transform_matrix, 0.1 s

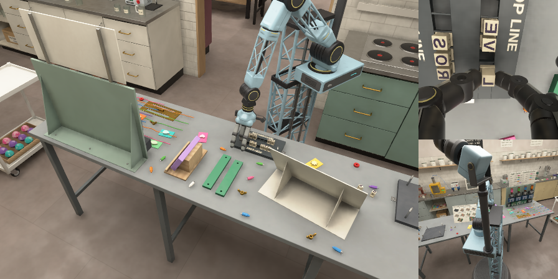R 64 -553 57, 4 -8 -100, 49 -87 9, 12, tips 0 -19 176, 30 94 176, 0 16 178, -30 95 176. Base. Camera 1033 -1433 1192, -62 42 -66, 56 83 -1
matrix: 0.872 0.488 0.044 0.064 0.490 -0.868 -0.076 -0.553 0.001 0.087 -0.996 0.057; gripper: 0.012; thumb: 0.000 -0.019 0.176; index: 0.030 0.094 0.176; middle: 0.000 0.016 0.178; ring: -0.030 0.095 0.176
base: 0.000 0.000 0.000

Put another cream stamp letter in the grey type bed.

matrix: 0.872 0.488 0.044 0.064 0.490 -0.868 -0.077 -0.553 0.001 0.088 -0.996 0.053; gripper: 0.000; thumb: 0.000 -0.012 0.173; middle: 0.000 0.005 0.174
